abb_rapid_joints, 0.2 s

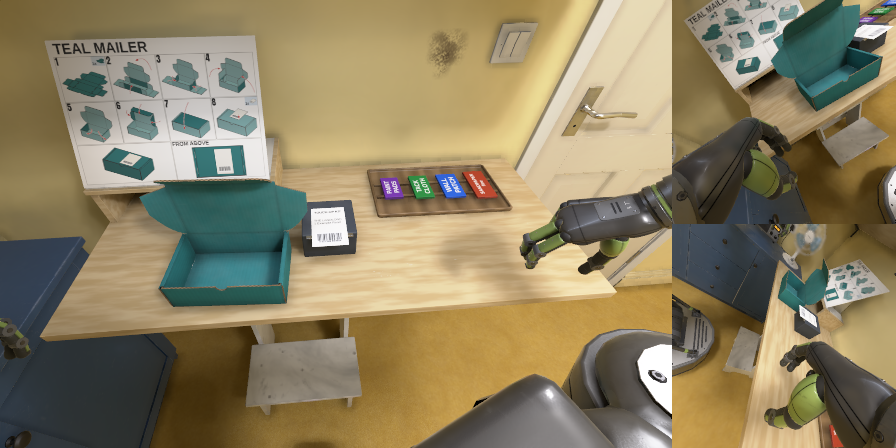R joints 76 129 -83 114 131 -66 -77, 204 -492 1016, 7 -5 -100, 63 77 0, 66, tips 15 6 125, 24 88 125, 7 87 125, -10 40 66, -22 39 59. L joints 117 85 -122 119 93 -47 11, 410 298 998, -8 -16 -98, -91 42 0, 30, tips 14 -25 124, 24 -69 126, 6 -69 125, -10 -40 66, -22 -39 59. Torso joints 443. Base. Head -26 46. Camera 91 -37 1414, 63 -30 -72, -43 -90 0
T_ROB_R: MoveAbsJ [76.0,129.0,-83.3,114.4,131.0,-65.5,-76.9], vmax, fine, tool0;
T_ROB_R: g_MoveTo 66.2;
T_ROB_R: Set_thumb [15.0,6.2,124.7];
T_ROB_R: Set_index [24.2,87.6,125.0];
T_ROB_R: Set_middle [6.6,87.3,125.4];
T_ROB_R: Set_ring [-10.1,39.9,65.8];
T_ROB_R: Set_little [-21.8,39.4,59.2];
T_ROB_L: MoveAbsJ [117.1,85.0,-121.5,119.5,93.4,-47.0,11.2], vmax, fine, tool0;
T_ROB_L: g_MoveTo 29.8;
T_ROB_L: Set_thumb [14.4,-24.5,123.8];
T_ROB_L: Set_index [23.7,-69.4,125.7];
T_ROB_L: Set_middle [6.2,-69.2,125.1];
T_ROB_L: Set_ring [-9.6,-39.7,66.0];
T_ROB_L: Set_little [-21.6,-38.8,59.1];
Set_torso [443.0];
Set_base [0.0,0.0,0.0];
Set_head [-25.7,45.7];

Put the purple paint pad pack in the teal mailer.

T_ROB_R: g_MoveTo 65.7;
T_ROB_R: Set_thumb [15.1,7.0,124.9];
T_ROB_R: Set_middle [6.6,88.0,125.3];
T_ROB_R: Set_ring [-10.1,39.9,65.9];
T_ROB_R: Set_little [-21.6,39.4,59.3];
T_ROB_L: MoveAbsJ [117.1,85.0,-121.5,119.4,93.4,-47.0,11.2], vmax, fine, tool0;
T_ROB_L: g_MoveTo 29.9;
T_ROB_L: Set_thumb [14.6,-24.6,123.9];
T_ROB_L: Set_index [23.7,-69.3,125.7];
T_ROB_L: Set_middle [6.2,-68.9,124.7];
T_ROB_L: Set_ring [-9.6,-39.6,65.3];
T_ROB_L: Set_little [-21.5,-38.8,58.3];
Set_base [-2.1,-53.9,3.6];
Set_head [-25.6,45.7];
